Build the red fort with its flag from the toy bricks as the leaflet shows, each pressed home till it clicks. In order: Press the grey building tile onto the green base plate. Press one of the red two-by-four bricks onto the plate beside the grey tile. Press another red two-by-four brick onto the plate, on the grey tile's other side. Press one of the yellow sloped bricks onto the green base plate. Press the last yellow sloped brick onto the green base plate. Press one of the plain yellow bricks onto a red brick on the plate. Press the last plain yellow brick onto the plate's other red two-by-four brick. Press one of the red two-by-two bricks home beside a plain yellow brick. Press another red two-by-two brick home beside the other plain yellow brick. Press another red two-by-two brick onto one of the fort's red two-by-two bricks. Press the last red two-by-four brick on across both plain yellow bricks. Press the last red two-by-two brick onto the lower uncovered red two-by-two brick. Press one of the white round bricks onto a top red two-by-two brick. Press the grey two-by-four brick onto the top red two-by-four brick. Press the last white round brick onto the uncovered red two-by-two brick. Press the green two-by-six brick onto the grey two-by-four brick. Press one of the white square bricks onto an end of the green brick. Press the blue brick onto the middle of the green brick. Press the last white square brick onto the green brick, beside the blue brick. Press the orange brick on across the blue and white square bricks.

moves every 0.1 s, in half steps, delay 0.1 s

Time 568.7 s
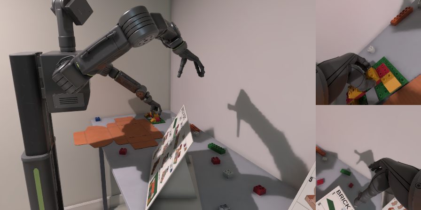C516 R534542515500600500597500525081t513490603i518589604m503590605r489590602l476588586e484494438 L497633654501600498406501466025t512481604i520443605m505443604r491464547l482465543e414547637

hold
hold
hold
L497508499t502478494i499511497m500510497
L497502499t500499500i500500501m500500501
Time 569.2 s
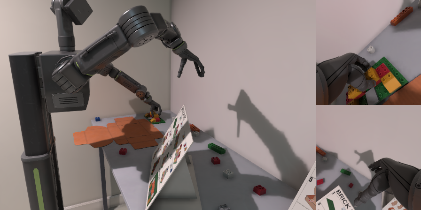C516 R534542515500600500597500525081t513490603i518589604m503590605r489590602l476588586e484494438 L497633654501600498406501465025t511481604i520443605m505443604r491464547l482465542e415547637

L497500499t500501500i500499500m500499500
L496498498t500501500i500498500m500498500
Lt500501499i500498499m500498499
L496492498t500502500i500497500m500497500
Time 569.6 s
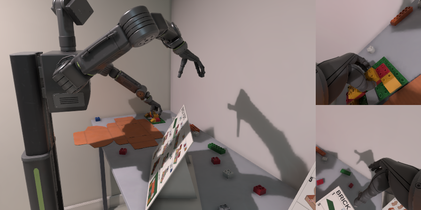C516 R535542515500600499597500525081t513490603i518589604m503590605r489590602l476588586e484494438 L497633654501600498406500466030t511484604i520441605m505441605r491464547l482465542e414546637

L495470492500502500500t501508500i500492500m500492500r500500502l500500502
L491448479500508500500t501509500i500490500m500489500r500501503l500501503
L482446445500526500500t501506500i500492500m500492501r500501506l501502505
L469456408500544500500l500501503
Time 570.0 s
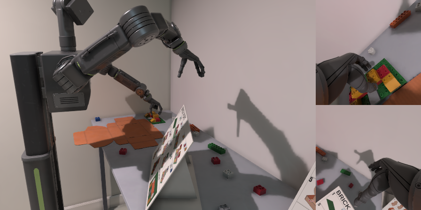C516 R535542515500600499597500525081t513490603i518589604m503590605r489590602l476588586e484494438 L496629653501600498405500468046t512491604i520433605m505432605r491465549l482466545e412545637

L459476381501558502500
L455490367501564502500r500500502l500500501
L452500362500566500500t500499500l501500501
L453504359500566500500r500500502
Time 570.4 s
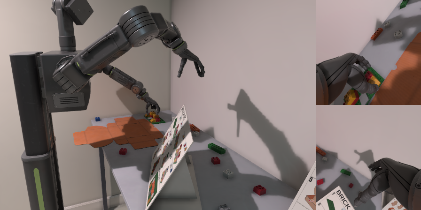C516 R535542515500600499597500525081t513490603i518589604m503590605r489590602l476588586e484494438 L490625635500600499400500498049t512492604i520431605m505430605r491465553l481467547e404542639

L451506360498566501500l500500501
L451506360498566501500l500500501e507496500
L451506360498566501500r500501501l500500501
L453504359500566500500l501500501
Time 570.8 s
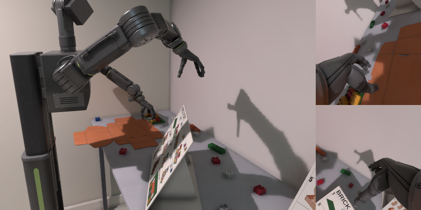C516 R535542515500600499597500525081t513490603i518589604m503590605r489590602l476588586e484494438 L483626613499600499406500534048t512491604i520431605m505430605r491465555l482467549e401541639

L450506359500568500500
L450506359498568501500
L451506360498568501500l500500501
L453506359498566501500
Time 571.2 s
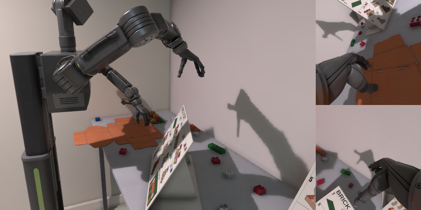C516 R535542515500600499597500525081t513490603i518589604m503590605r489590602l476588586e484494438 L475627591499600500425499566048t512491604i520431605m505430605r491466556l482467549e405542639

L451506360500566500500
L451506360500566500500e584512479
L451504360500566500500
L452504362500566500500
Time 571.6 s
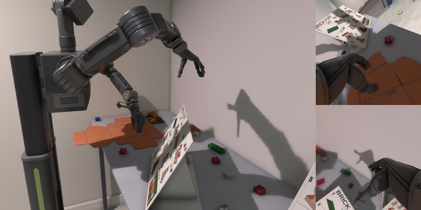C516 R535542515500600499597500525081t513490603i518589604m503590605r489590602l476588586e484494438 L468628569499600501454499589048t512491604i520431605m505430606r491466556l482467550e415544637

L449504362497566499500
L450506363497566499500
L452506367497564499500
L455508374500560500500
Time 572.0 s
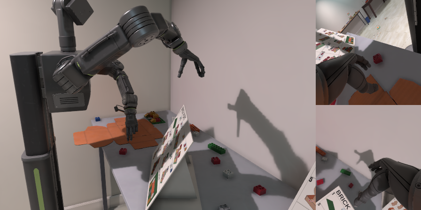C516 R535542515500600499597500525081t513490603i518589604m503590605r489590602l476588586e484494438 L460629547500600500490500599048t512491604i520431605m505430606r491466556l482467550e432548630

L463512398500548500500
L471518426500534500500e565522439
L483514459e537512462
L491508482
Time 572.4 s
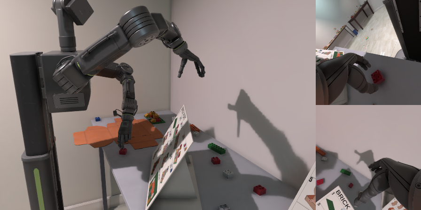C516 R535542515500600500597500525081t513490603i518589604m503590605r489590602l476588586e484494438 L455631531500600501516499599048t512491604i520431605m505430606r491466556l482467550e447553618

hold
L496500498499502498500
hold
hold
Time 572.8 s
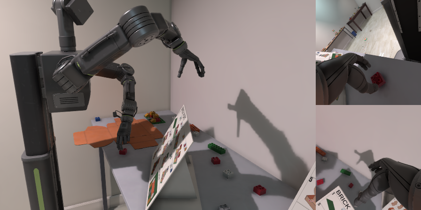C516 R535542515500600500597500525081t513490603i518589604m503590605r489590602l476588586e484494438 L454632529500600500518500598048t512491604i520431605m505430606r491466556l482467550e449553616

L502514503t500494500i500505500m500505500
L503530508500502500500
L503540508i500505500m500505500
L502540506t500496500i500505500m500505500
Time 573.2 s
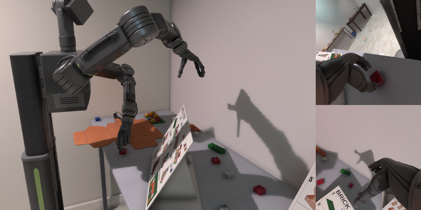C516 R535542515500600500597500525081t513490603i518589604m503590605r489590602l476588586e484494438 L455635530500600500519500598040t512487604i520435605m505434606r491466556l482467550e449554616

L499528503500502500500t500496500i500505500m500505500
Li500505500m500506500
Lt500497500i500505500m500506500
Lt500497500i500505500m500506500
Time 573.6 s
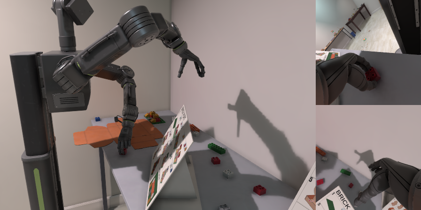C516 R535542515500600500597500525081t513490603i518589604m503590605r489590602l476588586e484494438 L455639530500600500520500598030t513483604i520440605m505440606r491466556l482467550e449557614

Lt501500500i500501500m500501499
Lt501494499i500502499m500502498r500500499l500500499
Lt501487498i500504499m500504498r500500497l500500498
Lt501484497i499506499m500507498l501500498
Li499506499l501499498
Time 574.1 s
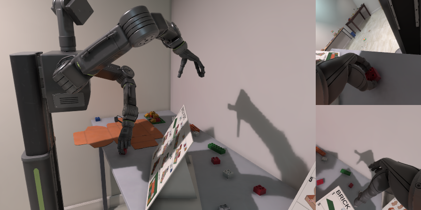C516 R535542515500600500597500525081t513490603i518589604m503590605r489590602l476588586e484494438 L455639530500600500520500598028t513482604i520442605m505442605r491466555l482467549e449557614

Lt501485496i499508498m500509497r500500498l501499498
L497500499r500500498
Lr500500498l500500498
Lm500508498r500500498l500500498
hold
Lr500499498l500500498
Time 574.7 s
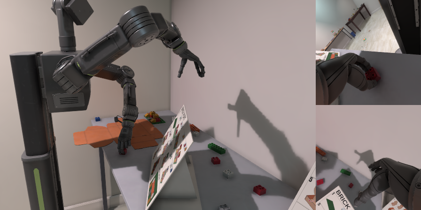C516 R535542515500600500597500525081t513490603i518589604m503590605r489590602l476588586e484494438 L455639530500600500520500598027t513481604i520442605m505442605r491466551l482466545e449557614

hold
hold
L498472504500496500500r500499498l500499499
L499444510500492500500
L507420536500478500500
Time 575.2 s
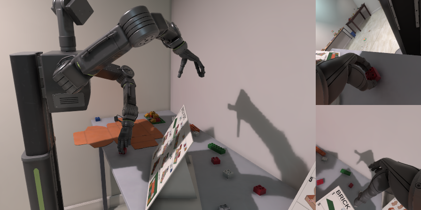C516 R535542515500600500597500525081t513490603i518589604m503590605r489590602l476588586e484494438 L455637531500600500519500598027t513481604i520442605m505442606r492465548l482466544e449556615

L513416568500462500500
L520434601500452500500
L524458622500446500500
L528478636500444500500e377456572
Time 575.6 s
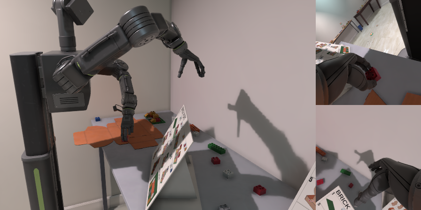C516 R535542515500600500597500525081t513490603i518589604m503590605r489590602l476588586e484494438 L458625542500600500499500600027t513481604i520442605m505442606r492465547l481465543e439548625

L529488641500444500500
L530494643500444500500
L530494643500444500500
L530494643501444502500
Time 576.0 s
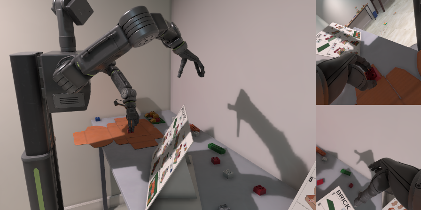C516 R535542515500600500597500525081t513490603i518589604m503590605r489590602l476588586e484494438 L463623565500600499468501595027t513481604i520442605m505442606r492465547l481465543e419542636

L530494643503444501500
L530494643503444501500
L530494643502444499500
L532494643502444499500
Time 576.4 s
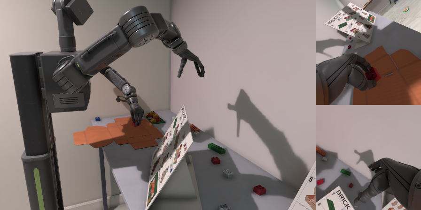C516 R535542515500600500597500525081t513490603i518589604m503590605r489590602l476588586e484494438 L468622588500600500440500580027t513481604i520442605m505442606r492465547l481465543e402540639

L530494643502444499500
L531494641502444499500
L530494643502444499500
L531494641502444499500
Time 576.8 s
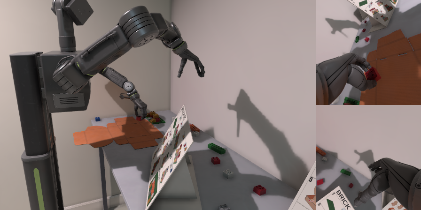C516 R535542515500600500597500525081t513490603i518589604m503590605r489590602l476588586e484494438 L473621612500600499418500557027t513481604i520442605m505442606r492465547l481465543e393539639

L531494641503444501500
L531492641501444502500e515496502
L531494641503444501500e525492503
L531492641502444499500
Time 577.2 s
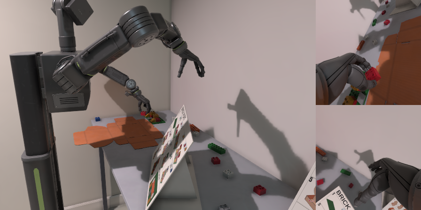C516 R535542515500600499597500525081t513490603i518589604m503590605r489590602l476588586e484494438 L478621635499600499404500529027t513481604i520442605m505442606r492465547l481465543e392539639

L533492640502444499500
L532494643502444499500
L533498640503444501500
L530514633503446501500
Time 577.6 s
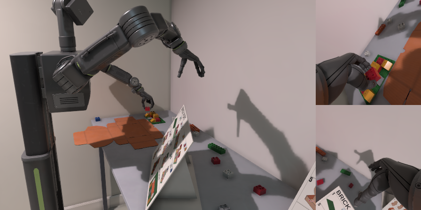C516 R535542515500600499597500525081t513490603i518589604m503590605r489590602l476588586e484494438 L483620659500600499400500498027t513481604i520442605m505442606r492465547l481465543e398539640

L528532618503448501500
L521550581503458501500
L513558546502470499500
L506544517
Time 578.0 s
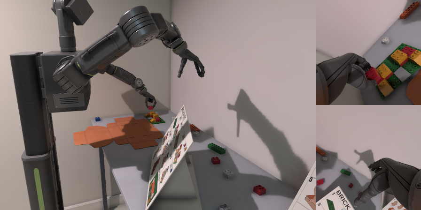C516 R535542515500600499597500525081t513490603i518589604m503590605r489590602l476588586e484494438 L487625677499600499404499471027t513481604i520442605m505442606r492465547l481465543e409543638

L502526503502492499500
hold
hold
L500498496503500501500
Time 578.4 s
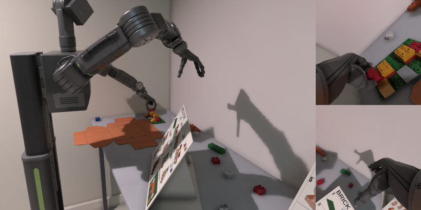C516 R535542515500600499597500525081t513490603i518589604m503590605r489590602l476588586e484494438 L488630679500600499406500466027t513481604i520442605m505442606r492465547l481465543e413547637

L500498496
hold
hold
hold
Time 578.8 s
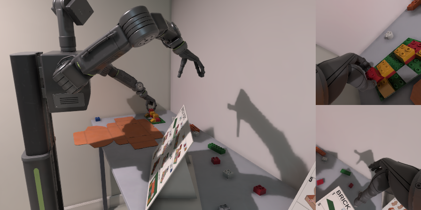C516 R535542515500600499597500525081t513490603i518589604m503590605r489590602l476588586e484494438 L488630679500600500406500466027t513481604i520442605m505442606r492465547l481465543e413547637

hold
hold
L500496496
L501494494
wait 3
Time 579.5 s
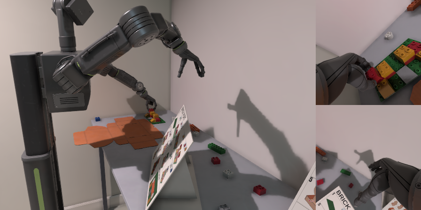C516 R535542515500600499597500525081t513490603i518589604m503590605r489590602l476588586e484494438 L488630678500600500406500466027t513481604i520442605m505442606r492465547l481465543e413546637

L498500494500502500500
L501504490498504501500
L501506490
L500504493
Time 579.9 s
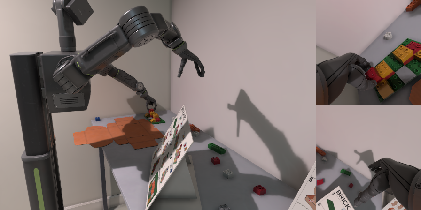C516 R535542515500600499597500525081t513490603i518589604m503590605r489590602l476588586e484494438 L488630678499600500406499467027t513481604i520442605m505442606r492465547l481465543e413546637

L500504496
L498504497
L498504497
L498504497
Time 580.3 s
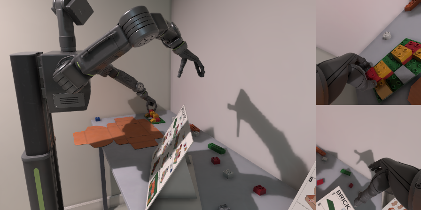C516 R535542515500600499597500525081t513490603i518589604m503590605r489590602l476588586e484494438 L488632677499600499405499468027t513481604i520442605m505442606r492465547l481465543e414548637

hold
L499502498
hold
hold
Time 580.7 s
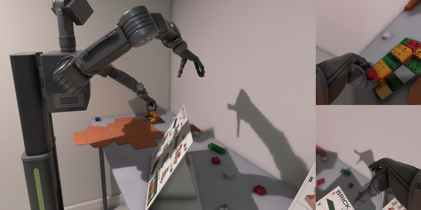C516 R535542515500600500597500525081t513490603i518589604m503590605r489590602l476588586e484494438 L488632677499600499405499468027t513482604i520442605m505442605r492465547l481465543e414548636

L498502497
hold
hold
L498504497t501481495i499509498m499510496r500499500
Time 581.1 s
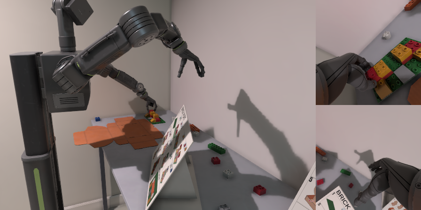C516 R535542515500600500597500525081t513490603i518589604m503590605r489590602l476588586e484494438 L489632677499600499405499468027t513482604i520442605m505442605r492465547l481465543e414548636

L498506497t503469488i498515495m499516493
L498510497t504461482i498519493m499519491
L496514498
L498516497t504461482m499519491
L498518497r500500499
